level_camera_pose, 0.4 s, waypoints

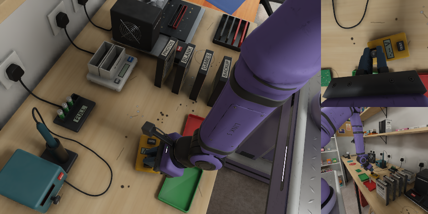R 37 646 221, -59 79 14, 23 0 97, 13. Camera 719, 8 86 51, 100 -9 0
R509661305441579514523500597013

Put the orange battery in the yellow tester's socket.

R509664305441579514522500597000
